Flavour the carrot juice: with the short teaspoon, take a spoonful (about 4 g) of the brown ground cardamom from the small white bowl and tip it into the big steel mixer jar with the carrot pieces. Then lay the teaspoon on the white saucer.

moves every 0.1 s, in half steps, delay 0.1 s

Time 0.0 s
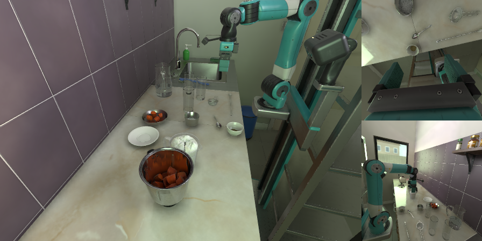C534 R552564450500600500527500596094e628507466

hold
R500498500
R500490500e500490500
R500478500e500478500
R500468500e500466500
R500462500e500460500
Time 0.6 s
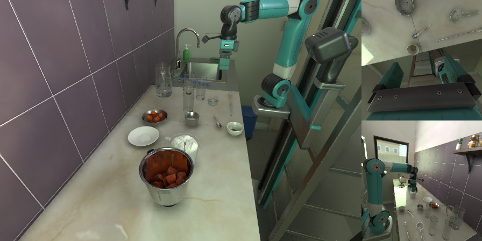C534 R552561450500600500527500596094e628504466

R500454500e500458500
R500448500e500460500
R500454500e500460500
R500460500e500460500
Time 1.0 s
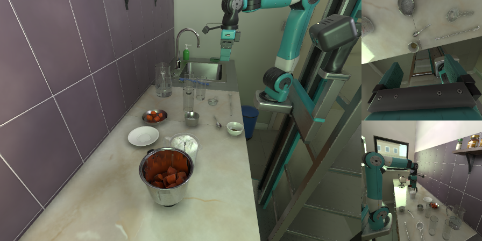C534 R552551450500600500527500596094e629496466

R500460500e500460500
R500460500e500460500
R500460500e500460500
R500460500e500460500
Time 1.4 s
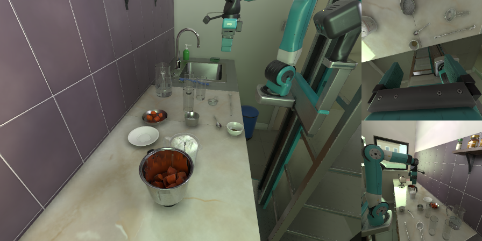C534 R552542450500600500527500596094e629487466

R500462500e500460500
R500458500e500458500
R500458500e500458500
R500460500e500458500
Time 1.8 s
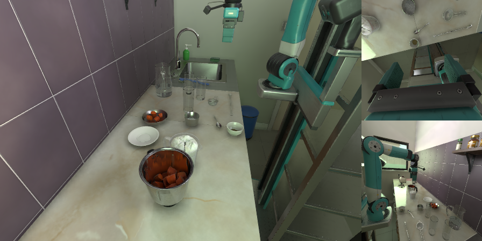C534 R552533450500600500527500596094e629478466

R500462500e500460500
R500460500e500460500
R500460500e500460500
R500458500e500458500
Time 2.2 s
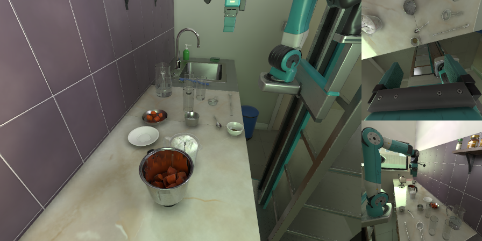C534 R552524450500600500527500596094e629469466

R500458498e500458500
R500458498e500458500
R500460500e500460500
R500466500e500460500
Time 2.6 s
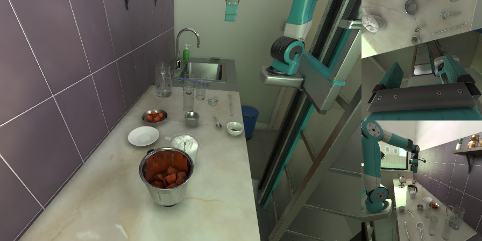C534 R552515450500600500527500596094e629459466

R500474500e500460500
R500484500e500474500
hold
hold
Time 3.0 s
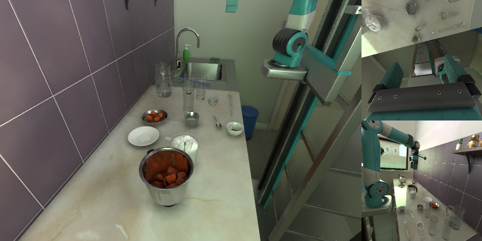C534 R552509450500600500527500596094e628452466

hold
hold
R500502500
R500514500500504498500
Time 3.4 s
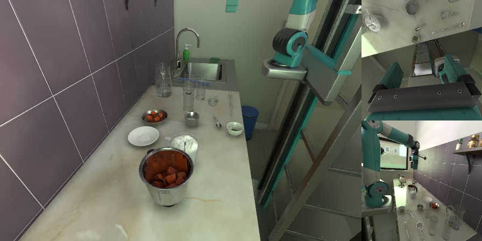C534 R552509450500600500527500596094e628452466

R502532500498510496493
R502556500497518492500
R502578500495524487488
R500592500493528487500
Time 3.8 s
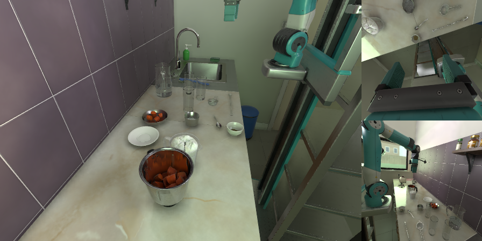C534 R553518450505600498536500593081e626452466

R502598500493530487495
R502598500492530487500
R502600498492530487494
R502598498491528489500
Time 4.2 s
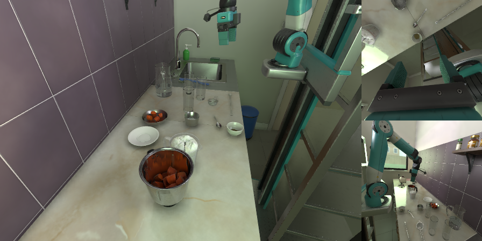C534 R553540450514599491556500583070e615453465

R502598498491530489494
R500596500489530491500
R500598500489530491494
R500600500489530491500
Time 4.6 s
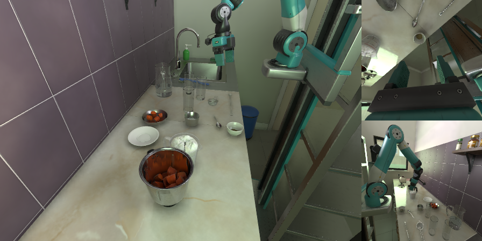C534 R553562449519596480574500568058e599457465

R500598498487528492495
R500596498487528492500
R500598498487530492494
R498594498487530494500
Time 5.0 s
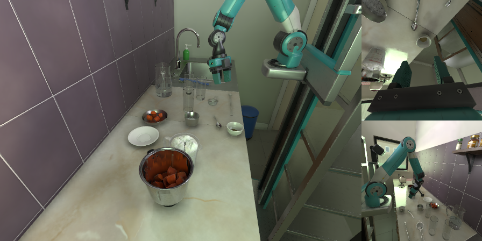C534 R553585449520592466587500549047e578467469

R498596500487530494494
R498598500486530496500
R498598500486530496495
R496590500486528496500
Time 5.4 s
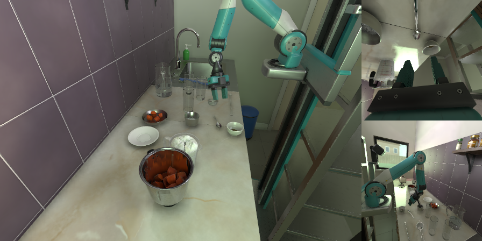C534 R553607449514587453596500528036e559485478

R496582500488526499500
R498560500492518499500
R500536500494512499500
R500520500
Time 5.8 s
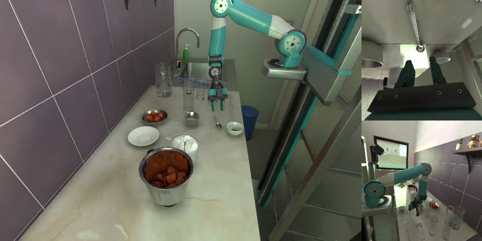C534 R552622448507583444599499511036e549505486

R500508500
R500502498500500502500
R500500500
hold
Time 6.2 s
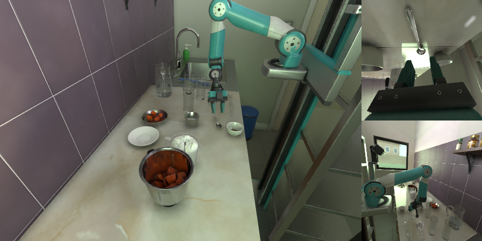C534 R552624448505582443600500509036e548508488

hold
hold
R500516502500502500492
R500536502500502500485
R500546504
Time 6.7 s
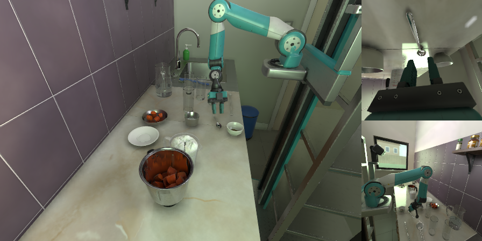C534 R552627449505582443600500509021e548510488

R502546504500502500500
R502538502
R500526500
hold
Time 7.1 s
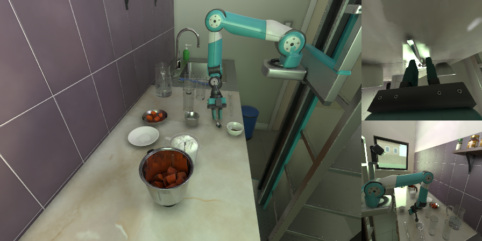C534 R552636449504582443600500508021e545520490

hold
hold
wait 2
R500498500500500500479
hold
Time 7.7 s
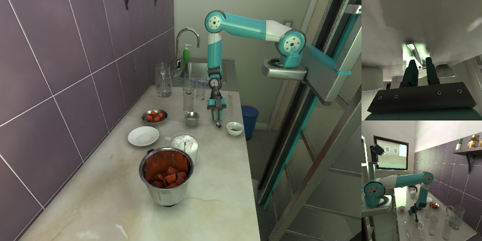C534 R552637449504582443600500508021e545521490

hold
hold
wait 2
R500484500
R500466500502498500500
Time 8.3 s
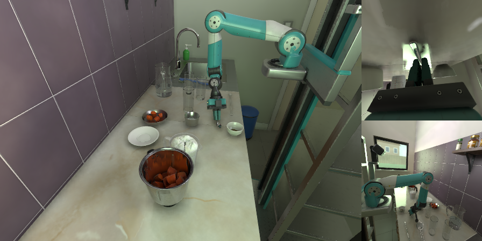C534 R552636449504582443600500508006e545521490

R507452493510496499500
R514446486518496500500
R521448480526494503500
R525456479532490504500
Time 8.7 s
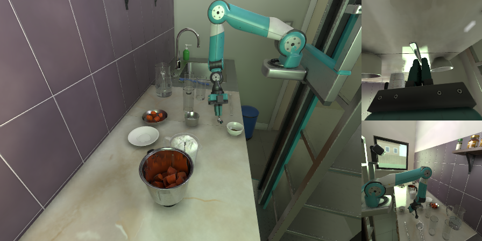C534 R554627448505586449600500510006e547509484

R527466477534488504500
R529470477534488504500
R529474473534488506500
R530478471532490506500
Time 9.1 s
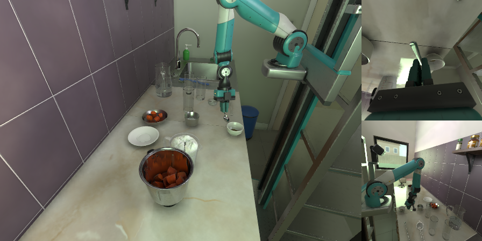C534 R559620444505595469599500517006e552494462

R528482471532490506500
R525486473527490507500
R521492476519494506500
R514496486514496504500
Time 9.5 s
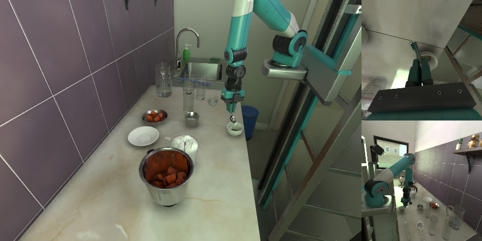C534 R566615437502600495597500526006e562487439

R507498493
R502498496
R500500498502500500500
hold
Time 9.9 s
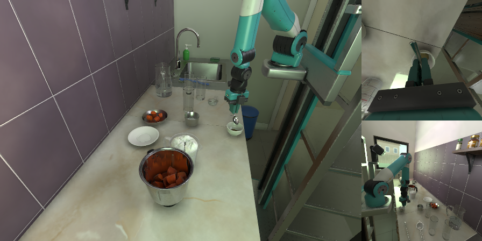C534 R568614435500600501596500527006e566486433

R500500500
hold
hold
R502502500506500501500
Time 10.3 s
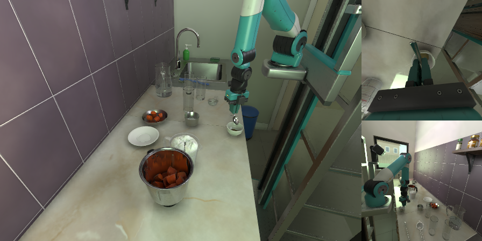C534 R568614435500600502596500527006e566486432

R504506502516502502500
R506508503526504503500
R506510503532504504500
R508514503536504504500
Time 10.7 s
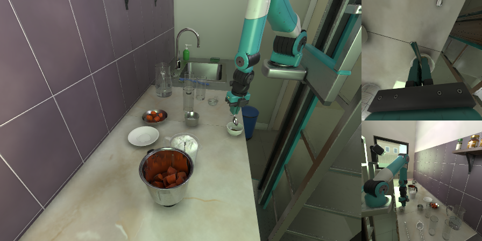C534 R568615435499599513597498526006e569488426

R506516503535504506500
R506514501532504506500
R506514501528504505500
R506516501520504502500
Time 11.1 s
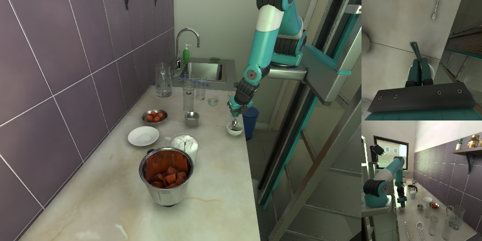C534 R570619436496591540598495521006e575495411

R504516500510502501500
R498514500504504500500
R494510497502508500500
R489504495500512500500
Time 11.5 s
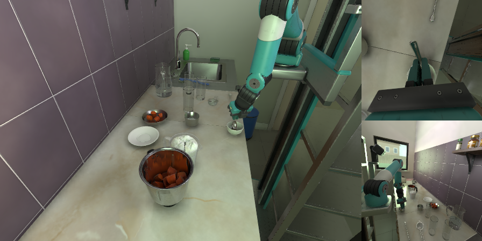C534 R570622436496588548598495518005e576501406

R489500495500516502500
R489500493500514502500
R493502493496510500500
R493504493490506499500
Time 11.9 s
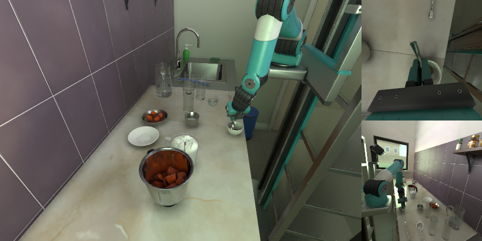C534 R568622434500588548600496508005e574501407

R495504491486502500500
R495504489486500500500
R495504489488500499500
R495504493490492499500
